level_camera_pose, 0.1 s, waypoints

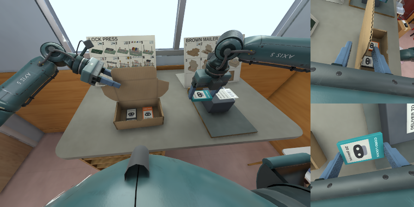R 203 301 342, 0 99 13, 100 -1 9, 88. L -159 252 377, 82 56 10, 12 0 -99, 45. Base. Head -7 46. Camera 434, 0 72 70, 100 0 0
R551575336500599513600499509088 L460563344582556510512500401045 B500500500 E500500

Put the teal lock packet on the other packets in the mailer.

R544575331499599514599499510086 L463566344582556511514500401019 E501499
